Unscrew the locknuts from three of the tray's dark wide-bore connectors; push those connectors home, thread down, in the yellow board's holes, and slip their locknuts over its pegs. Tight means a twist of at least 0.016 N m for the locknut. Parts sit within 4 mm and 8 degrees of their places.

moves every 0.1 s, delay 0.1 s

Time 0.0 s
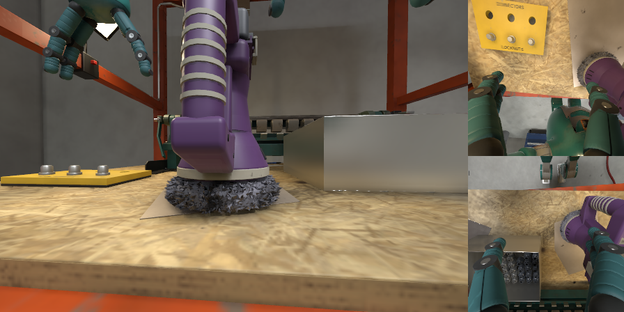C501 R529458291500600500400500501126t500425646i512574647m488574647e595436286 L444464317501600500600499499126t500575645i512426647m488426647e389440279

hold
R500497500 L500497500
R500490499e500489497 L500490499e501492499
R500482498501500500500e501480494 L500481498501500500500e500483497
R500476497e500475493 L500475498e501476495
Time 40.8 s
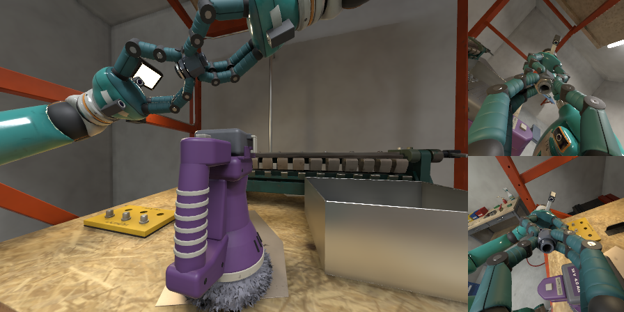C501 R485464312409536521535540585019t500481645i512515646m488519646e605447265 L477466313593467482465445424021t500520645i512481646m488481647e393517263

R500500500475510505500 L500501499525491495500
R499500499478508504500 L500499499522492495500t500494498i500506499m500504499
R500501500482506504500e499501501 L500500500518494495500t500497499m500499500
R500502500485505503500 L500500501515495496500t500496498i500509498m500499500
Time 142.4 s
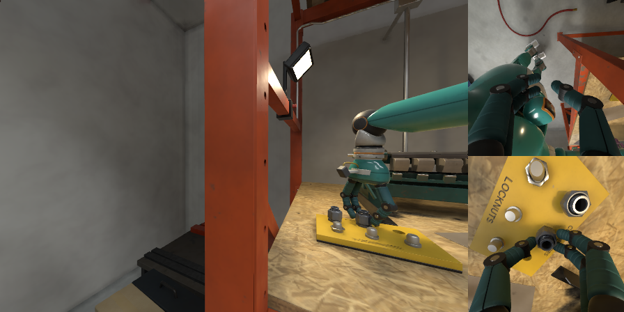C501 R583540351499600503478497597029t500477645i512525646m488519646e600479276 L463481263515599493555498584016t500517645i512484647m488484646e384448259

Rt500498501
Rm500502501
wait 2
R500500500
Rt500499500
R500496500
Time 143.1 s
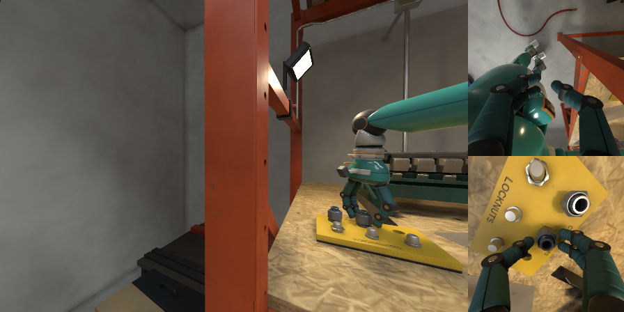C501 R583540351499600503478497597037t500472646i512527647m488527647e600479276 L463481263515599493555498584016t500517645i512484647m488484646e384448259

R500490500
R500483500500497500500
R501476499500492500500
R503469499500483499500
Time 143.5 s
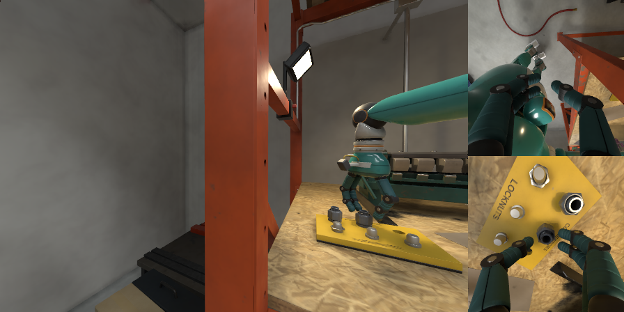C501 R583534351499600503474497597038t500472646i512527647m488527647e601477276 L463481263515599493555498584016t500517645i512484647m488484646e384448258

R504465499499472499500
R504464499499463499500
R505464498499455499500
R506464497500450499500e497481499
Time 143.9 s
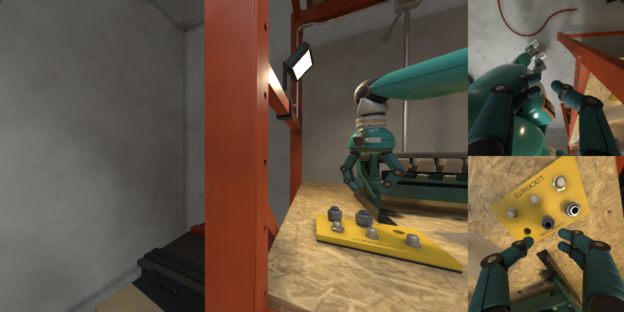C501 R585519350499600502433498574038t500472646i512527647m488527647e600470276 L463481263515599493555498584016t500517645i512484647m488484646e384448258

R505465496500448499500e497481498
R504466495499449499500e496483498
R503469493499449499500
R503469492500448499500
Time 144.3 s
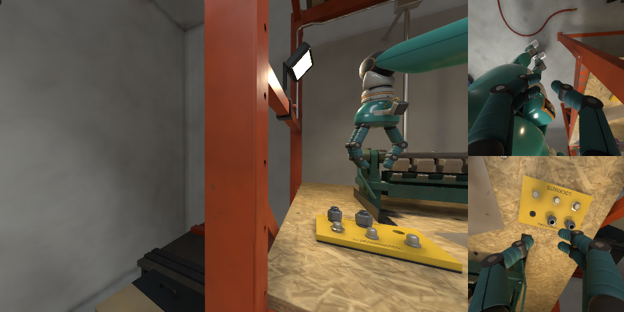C501 R587504348499600501400499506038t500472646i512527647m488527647e599462275 L463481263515599493555498584016t500517645i512484647m488484646e384448259

R503468491500449499500
R501472491499452499500
R501476492499457499500
R501481495500467499500
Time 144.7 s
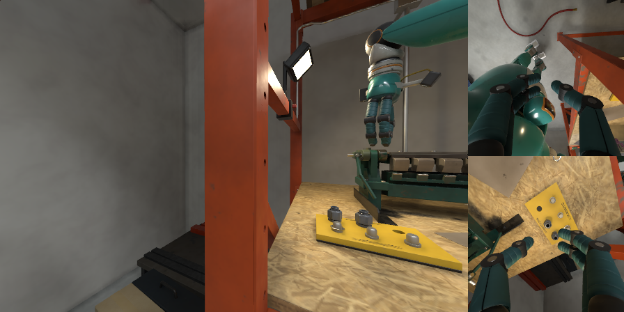C501 R588490344500600501423500436038t500472646i512527647m488527647e599457274 L463481263515599493555498584016t500517645i512484647m488484646e384448259

R501487497500478500500
R501493498499487500500
R500498499e498495499
hold
